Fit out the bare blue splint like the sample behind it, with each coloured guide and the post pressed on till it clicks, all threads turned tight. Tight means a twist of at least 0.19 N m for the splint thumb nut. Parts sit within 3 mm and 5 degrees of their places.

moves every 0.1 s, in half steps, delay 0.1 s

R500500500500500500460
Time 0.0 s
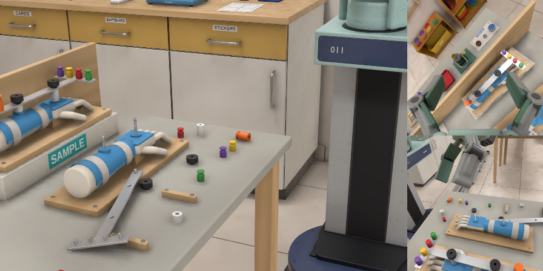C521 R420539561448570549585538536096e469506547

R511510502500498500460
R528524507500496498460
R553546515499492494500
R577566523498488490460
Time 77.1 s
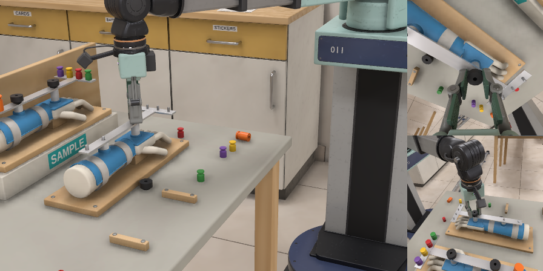C521 R463602547500600500499500600024e484546562

R498502502500644500500
R498502502500646500500
R500502502500646500500
R500502502500646500500
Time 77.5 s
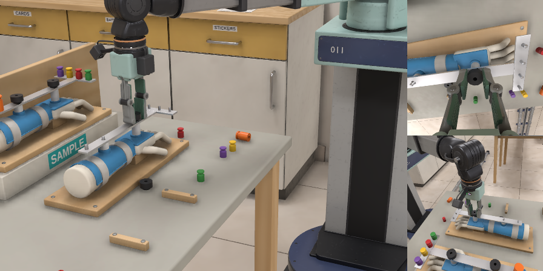C521 R463602547500600500571500570024e484546562

R500502502500646500500
R501502504500646500500
R501502504500646500500
R501502504500646500500
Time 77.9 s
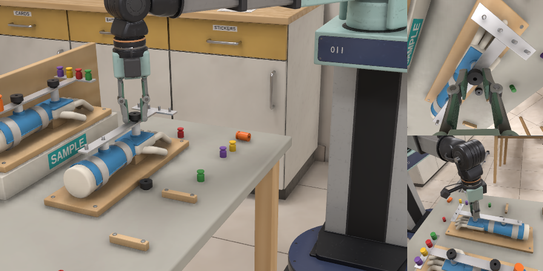C521 R463602547500600500600500496024e483546562

R501502504500646500500
R503502504500646500500
R503502504500646500500
R503502504500646500500
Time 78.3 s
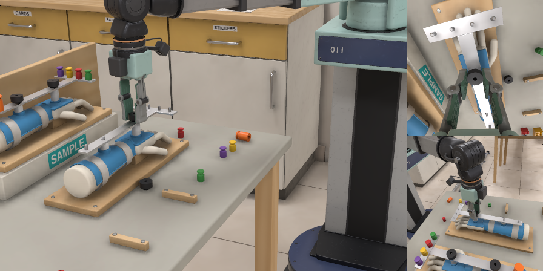C521 R463602547500600500566500424024e483546562

R503502504500646498500
R502502502500646498500
R502502502500646498500
R502504502500642500500
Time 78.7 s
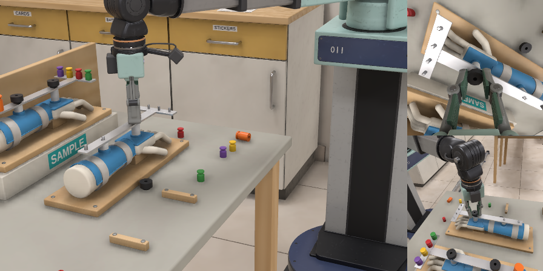C521 R463602548500600500490500401024e483546562

R502504502500622500500
R502504502500600500500
R502504502500584500500
R502504500500576500500
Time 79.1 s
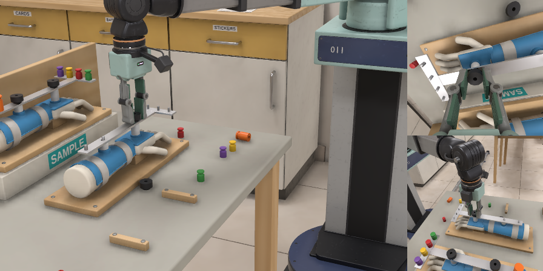C521 R463602548500600500430500428024e483546562

R502504500500572500500
R502504500500568500500
R502504500500550500500
hold
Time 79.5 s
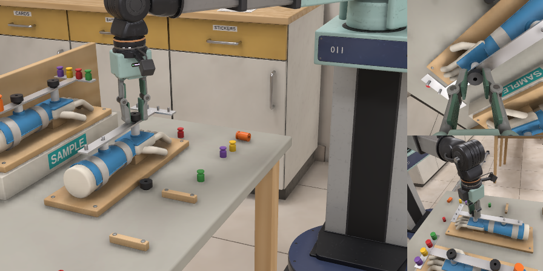C521 R463602548500600500408500461024e483546562

hold
hold
hold
R502504502500518500500
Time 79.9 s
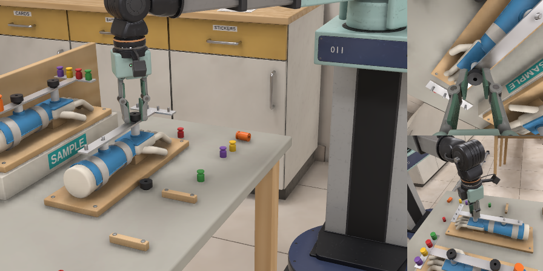C521 R463602548500600500405500468023e483546562

R502504502500536500500
R502504502500552500500
R502504502500554500500
R502504502500540500500
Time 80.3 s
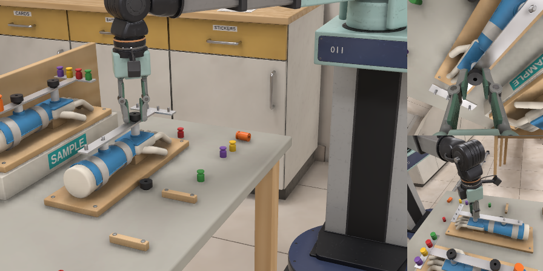C521 R463602548500600500401500486023e484546562

R502504502500524500500
hold
hold
hold
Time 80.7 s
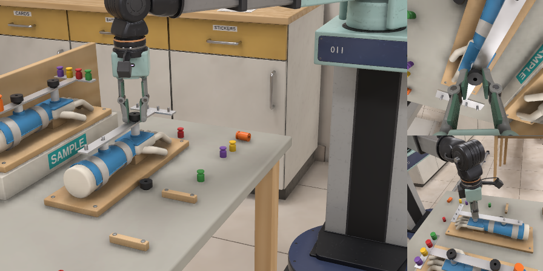C521 R463602548500600500400500499023e484546562

hold
R500500500500500500500
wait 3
R500500500500500500513
hold
hold
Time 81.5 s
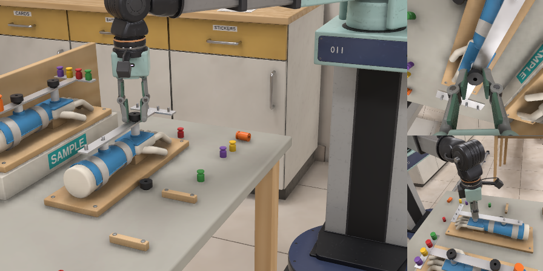C521 R463602548500600500400500499036e484546562

hold
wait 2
R500488500500502500500
R502474498500500500500
R505458481500486500500
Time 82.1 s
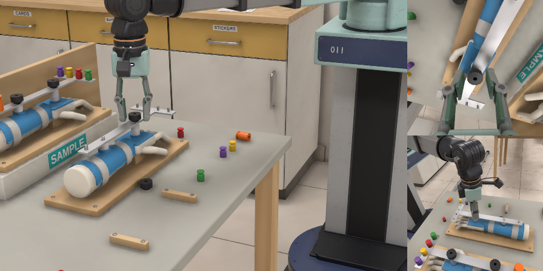C521 R463601547500600500400500500036e484545562

R509456460500466500500
R513478435500442500500
R517508422500424500503
R518534418500412498500
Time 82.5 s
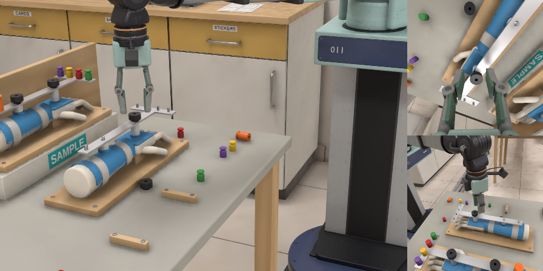C521 R465596539500600500404500473036e485541554

R516546420500408498500
R517552422500406500500
R515558424500408500500
R516566428500416500500
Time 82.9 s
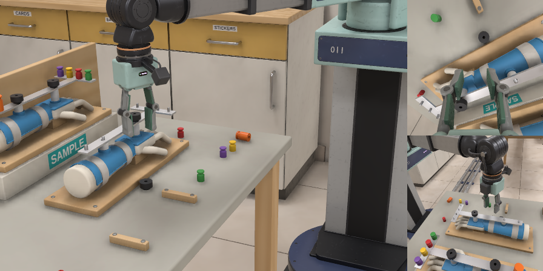C521 R468605526500600500430500429039e487548542

R513570435500430500500
R510564452500452500500
R507548470
R504528487
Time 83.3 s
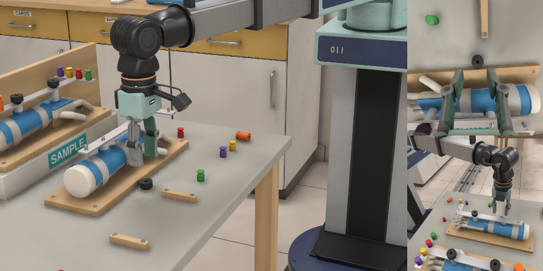C521 R470615517500600501456501410039e488557534

hold
R500504500
hold
hold
hold
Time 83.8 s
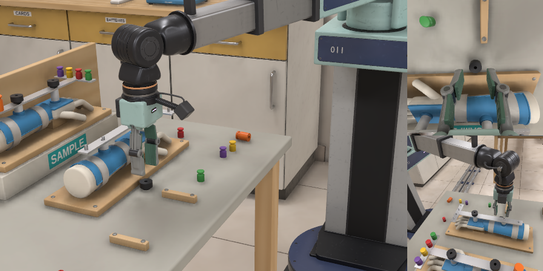C521 R470617517500600500457500410039e488558534

R500510500
R500520500
R500534500498500500500
R500542500
R500540500
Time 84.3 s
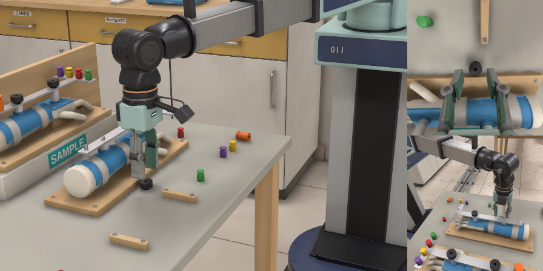C521 R470620517500600500457500410039e488562534

R500532500
R500522498
R500514500
hold
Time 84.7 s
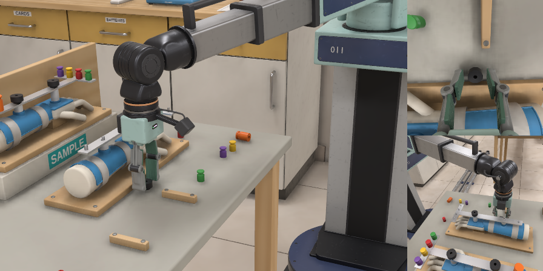C521 R470625517500600500457499410039e488566534

hold
R500500500500500500461
hold
hold
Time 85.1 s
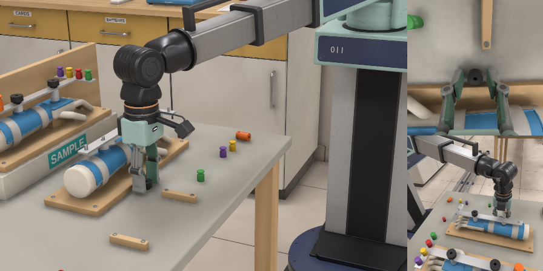C521 R470626517500600500457499410037e488566534

hold
hold
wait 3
R500484500
R498466500500498500500
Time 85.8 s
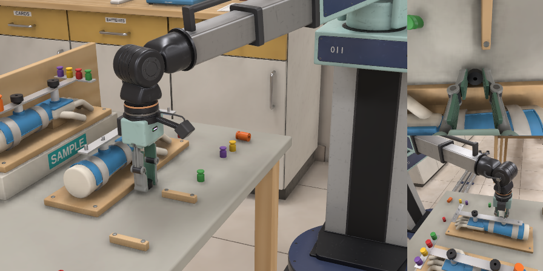C521 R470626517500600500457499410024e488566534

R494440501500490500500
R491422504500476500500
R485418505500450500500
R483426505500426500500
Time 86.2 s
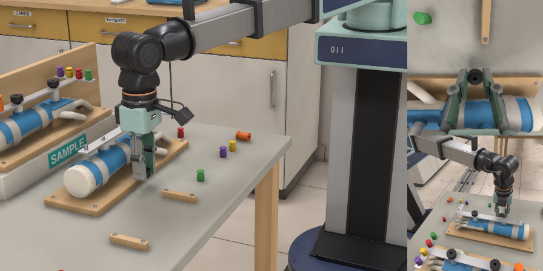C521 R469616517500600499464499407024e487556534

R480438504500408500500
R481448505502400500500
R479452506502396500500
R477458506500394500500
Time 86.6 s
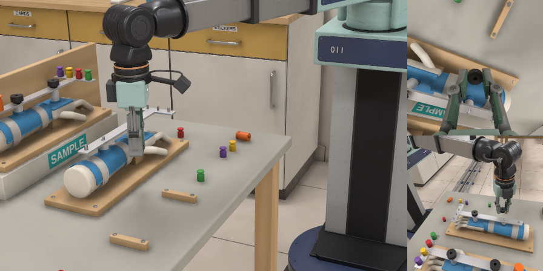C521 R466606518500600500514500401024e484548535

R473462507500394500500
R469466508500396500500
R463468511500396500500
R457474512500396500500
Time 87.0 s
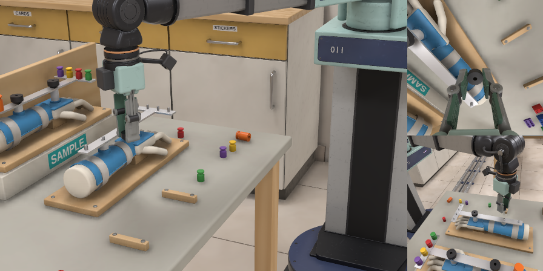C521 R461599519500600500567500425024e479543535

R450478513500402500500
R446486514500412500500
R455500512500436502500
R469514510500462502500
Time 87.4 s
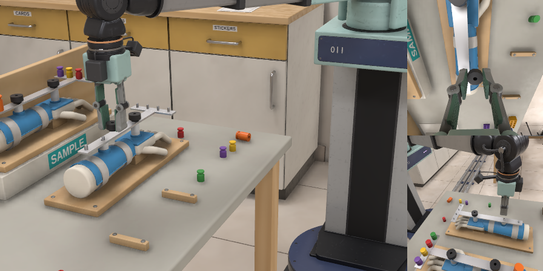C521 R453596521501600500595499470024e471540537

R487516504500482502500
hold
R498504500
hold
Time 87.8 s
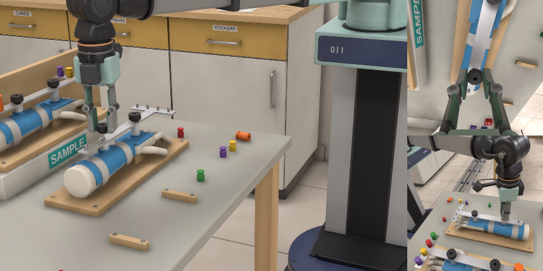C521 R450598522500600500598500482024e470542537

hold
R500502500
R498504500
R498508500
R498512500
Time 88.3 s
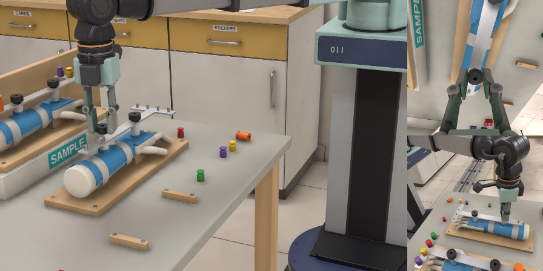C521 R450599522500600500598500482024e470543537

R500514500
R500514500
R500514500
R500516500
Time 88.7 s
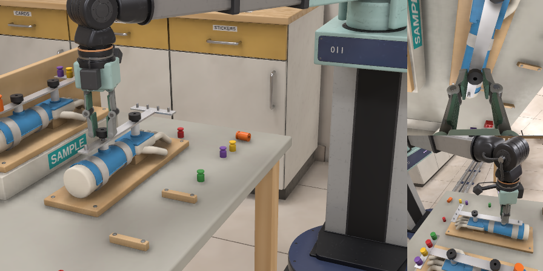C521 R450601522500600500598500482024e470545537

R500500500
hold
hold
hold
